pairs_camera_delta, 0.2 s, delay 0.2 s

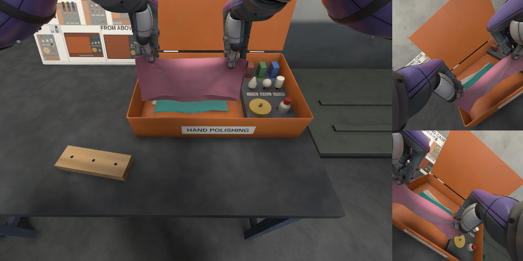R 70 -150 376, 0 58 82, -7 -81 58, 0, tips 15 33 124, 20 46 124, 4 45 124, -13 47 122. L -89 -158 368, 0 58 82, -11 81 -57, 0, tips 15 -35 124, 22 -48 125, 4 -47 123, -12 -47 122. Base. Head 0 54. Camera 446, 0 -59 -81

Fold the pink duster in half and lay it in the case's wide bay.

R: position x=-2 y=+12 z=+16 thumb thumb_x=+2 thumb_y=+17 thumb_z=-6 index index_x=+0 index_y=-8 index_z=-3 middle middle_x=+0 middle_y=-4 middle_z=-2 | L: position x=-2 y=+12 z=+16 thumb thumb_x=+1 thumb_y=-15 thumb_z=-5 index index_x=-2 index_y=+11 index_z=-4 middle middle_x=+0 middle_y=+1 middle_z=-1 | base forward=+0 left=+0 turn_left=+0.0 | head pan=-0.1 tilt=-0.1
